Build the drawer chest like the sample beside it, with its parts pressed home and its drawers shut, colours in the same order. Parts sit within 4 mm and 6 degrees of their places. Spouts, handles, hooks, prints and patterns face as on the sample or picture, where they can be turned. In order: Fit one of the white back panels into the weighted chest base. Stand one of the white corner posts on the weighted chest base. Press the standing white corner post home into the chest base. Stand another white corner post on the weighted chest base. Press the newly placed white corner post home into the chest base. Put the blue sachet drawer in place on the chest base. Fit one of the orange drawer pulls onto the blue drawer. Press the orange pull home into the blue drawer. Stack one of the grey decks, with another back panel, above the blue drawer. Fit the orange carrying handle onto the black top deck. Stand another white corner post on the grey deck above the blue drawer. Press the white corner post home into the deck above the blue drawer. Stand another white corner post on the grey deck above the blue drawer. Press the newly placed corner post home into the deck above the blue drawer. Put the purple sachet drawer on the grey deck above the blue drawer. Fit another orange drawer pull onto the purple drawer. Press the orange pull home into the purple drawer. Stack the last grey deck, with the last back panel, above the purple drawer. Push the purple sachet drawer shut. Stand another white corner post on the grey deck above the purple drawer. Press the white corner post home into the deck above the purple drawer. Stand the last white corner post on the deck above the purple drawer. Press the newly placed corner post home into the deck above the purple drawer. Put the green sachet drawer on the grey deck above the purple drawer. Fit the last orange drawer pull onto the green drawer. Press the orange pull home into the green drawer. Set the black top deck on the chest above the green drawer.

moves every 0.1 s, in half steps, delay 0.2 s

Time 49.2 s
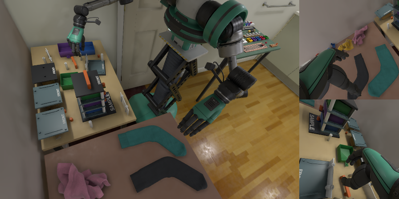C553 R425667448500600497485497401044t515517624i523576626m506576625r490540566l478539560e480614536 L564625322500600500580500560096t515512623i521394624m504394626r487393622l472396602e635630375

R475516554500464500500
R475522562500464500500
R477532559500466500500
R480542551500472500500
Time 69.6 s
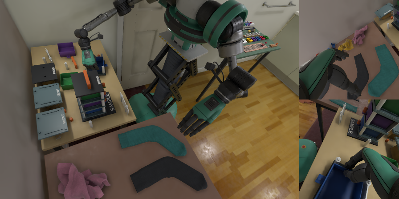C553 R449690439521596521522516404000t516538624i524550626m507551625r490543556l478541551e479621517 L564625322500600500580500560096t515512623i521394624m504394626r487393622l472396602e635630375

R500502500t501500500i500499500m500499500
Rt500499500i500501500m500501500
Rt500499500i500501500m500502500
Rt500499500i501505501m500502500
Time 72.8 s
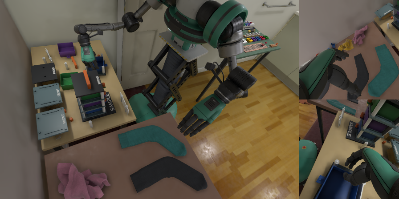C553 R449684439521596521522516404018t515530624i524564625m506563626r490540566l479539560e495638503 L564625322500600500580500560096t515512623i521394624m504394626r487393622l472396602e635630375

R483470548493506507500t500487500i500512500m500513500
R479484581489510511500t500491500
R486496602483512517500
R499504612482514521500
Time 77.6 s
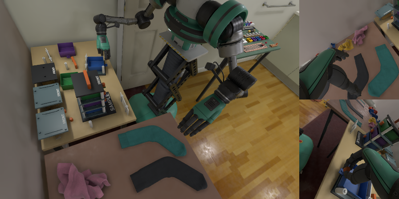C553 R461682456501600500534500406008t515536624i524558625m506558624r490543556l478542551e514645528 L564625322500600500580500560096t515512623i521394624m504394626r487393622l472396602e635630375

hold
hold
hold
R500502500499500501500
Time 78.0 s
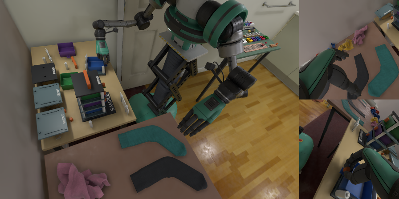C553 R461687456501600500534499406008t515535624i524558625m506558624r490543556l478542551e514645528 L564625322500600500580500560096t515512623i521394624m504394626r487393622l472396602e635630375

R501504501497498503500
R501504501
R501506501
R500508500
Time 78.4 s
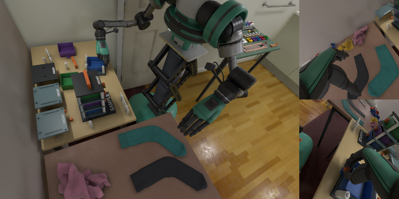C553 R461687456500600498535499406008t515535624i524558625m506558624r490543556l478542551e515645529 L564625322500600500580500560096t515512623i521394624m504394626r487393622l472396602e635630375

R500510500
R500508500
R501506499
R501504499
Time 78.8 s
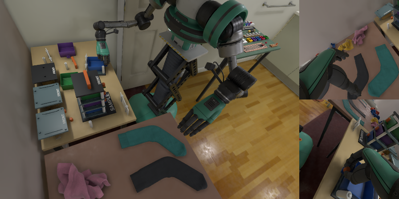C553 R461689456500600498535499406008t515535624i524558625m506558624r490543556l478542551e515645528 L564625322500600500580500560096t515512623i521394624m504394626r487393622l472396602e635630375

hold
hold
hold
R500500500t500506498i499497499m500497499
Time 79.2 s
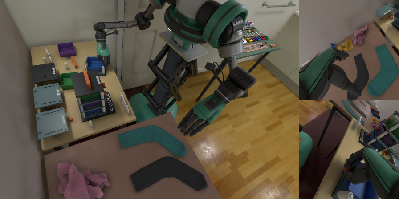C553 R461690456500600498535499406008t515535624i524558625m506558624r490543556l478542551e515645528 L564625322500600500580500560096t515512623i521394624m504394626r487393622l472396602e635630375

R500502500t500501500i500499500m500499500
Rt500499500i500501500m500501500
Rt500499500i500502500m500502500
Rt500498500i500503500m500503500
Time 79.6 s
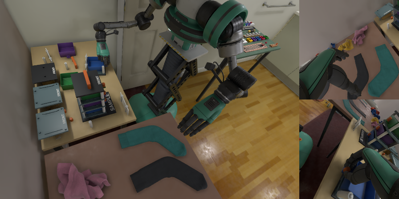C553 R461690456500600498535499406009t515534624i524559625m506559625r490543556l478542551e515645528 L564625322500600500580500560096t515512623i521394624m504394626r487393622l472396602e635630375

Rt500498500i500503500m500503500
Rt500491500i500509500m500509500r500498504l500499503
R500494500t500486500i500514500m500514500r500499504e504504496
R500476500t500482500i500517500m500517500r500498507l501498506
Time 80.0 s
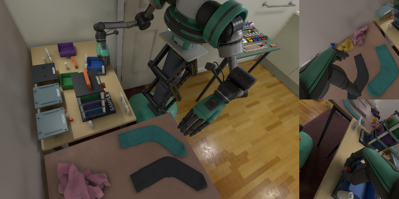C553 R461690456500600498535499406015t515532624i524562625m506562625r490543556l478542551e515645528 L564625322500600500580500560096t515512623i521394624m504394626r487393622l472396602e635630375

R499456499500502500500t500485500i500514500m500514500r500500504l501499503
R494434500501508501500r500500503
R494420500503516500500r500500502l500500502
R492428500504526499500r500500502
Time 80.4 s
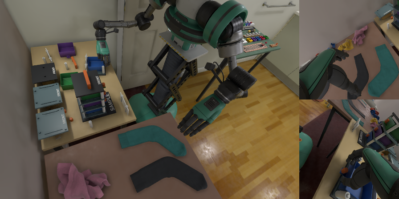C553 R461684456499600498534499406053t515513624i524581625m506581625r490541562l479540556e514645528 L564625322500600500580500560096t515512623i521394624m504394626r487393622l472396602e635630375

R489444500507534499500r500500502
R489458497507538499500l500500502
R490468496507538499500r500499501e506506486
R490476496506536497500r500499501l501500501
